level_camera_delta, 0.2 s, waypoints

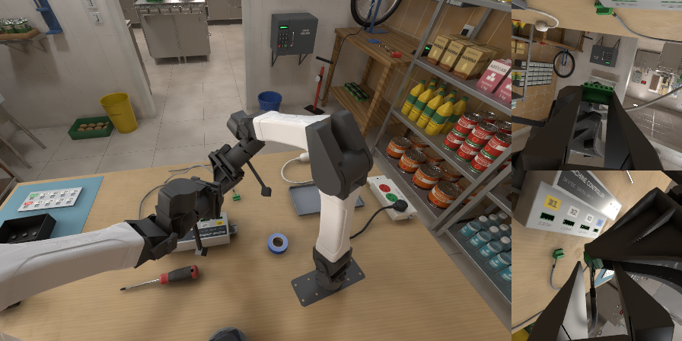R -105 512 421, -73 59 -34, -24 -70 -68, 33. L -112 521 407, 32 34 89, -94 2 33, 30. Camera 648, 0 70 71, 100 0 0

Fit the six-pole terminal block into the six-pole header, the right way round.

R500501500500500500499 L500500500500500500490
